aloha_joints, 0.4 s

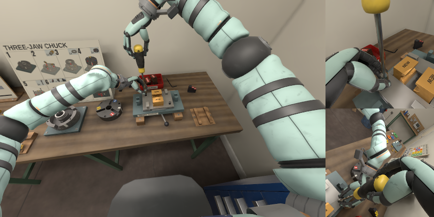R joints 104 25 -47 50 144 -112 -13, 552 39 295, 0 -1 -100, -21 98 -1, 25, tips 13 19 104, 20 57 106, 5 57 105. L joints 66 51 -52 100 88 -53 68, 554 41 109, -18 -59 -79, -96 29 0, 11, tips 13 -27 105, 20 -51 106, 5 -51 106. Torso joints 218. Base. Camera 156 -7 492, 59 -7 -80, -9 -100 2
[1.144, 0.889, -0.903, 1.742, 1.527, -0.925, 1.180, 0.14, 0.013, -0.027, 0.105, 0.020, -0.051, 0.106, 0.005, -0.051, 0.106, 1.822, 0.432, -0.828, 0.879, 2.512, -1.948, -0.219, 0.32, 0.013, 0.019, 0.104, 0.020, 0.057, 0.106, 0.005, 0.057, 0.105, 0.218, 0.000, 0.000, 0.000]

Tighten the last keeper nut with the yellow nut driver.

[1.144, 0.889, -0.904, 1.742, 1.527, -0.925, 1.180, 0.00, 0.013, -0.036, 0.103, 0.020, -0.047, 0.106, 0.005, -0.047, 0.104, 1.823, 0.432, -0.827, 0.879, 2.512, -1.949, -0.219, 0.13, 0.014, 0.040, 0.098, 0.019, 0.045, 0.102, 0.005, 0.047, 0.101, 0.218, 0.000, 0.000, 0.000]
